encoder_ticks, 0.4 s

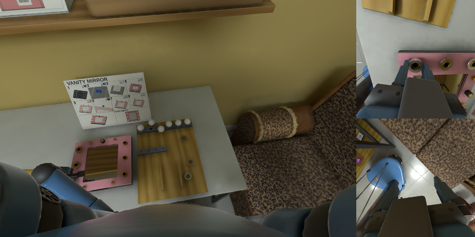R joints 99 -8 117 0 -109 -76, 31 -512 116, 0 0 -100, -40 -92 0, 94. L joints 61 -7 106 0 -90 32, 245 516 61, 7 13 -99, 100 5 8, 37. Torso joints 771. Base. Camera 99 2 884, 54 3 -84, 5 -100 0
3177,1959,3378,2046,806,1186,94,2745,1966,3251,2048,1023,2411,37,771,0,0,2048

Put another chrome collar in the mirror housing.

3177,1959,3379,2046,806,1187,94,2746,2018,3190,2048,951,2410,0,771,0,0,2048
